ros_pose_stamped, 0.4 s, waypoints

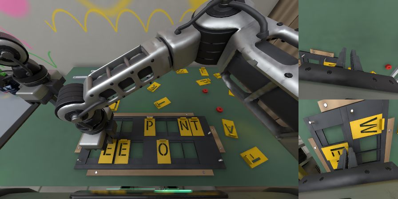R 240 141 34, 0 0 -100, 100 0 0, 4. L 352 327 89, 0 0 -100, 100 0 0, 14. Base. Head 0 50. Camera 117 0 397, 65 0 -76, 0 -100 0
right_pose: {position: {x: 0.2405, y: 0.1415, z: 0.0336}, orientation: {x: -0.708, y: -0.707, z: -0.002, w: 0.000}}
right_gripper: {position: 0.0040}
left_pose: {position: {x: 0.3515, y: 0.3272, z: 0.0892}, orientation: {x: -0.708, y: -0.707, z: -0.002, w: 0.001}}
left_gripper: {position: 0.0140}
base: {forward: 0.0000, left: 0.0000, turn_left: 0.000}
head: {pan: -0.002, tilt: 0.868}

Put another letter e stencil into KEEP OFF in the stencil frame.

right_pose: {position: {x: 0.2397, y: 0.1397, z: 0.0305}, orientation: {x: -0.708, y: -0.706, z: 0.027, w: -0.003}}
right_gripper: {position: 0.0000}
left_pose: {position: {x: 0.3514, y: 0.3273, z: 0.0891}, orientation: {x: -0.708, y: -0.707, z: -0.002, w: 0.001}}
base: {forward: 0.0001, left: 0.0000, turn_left: 0.000}
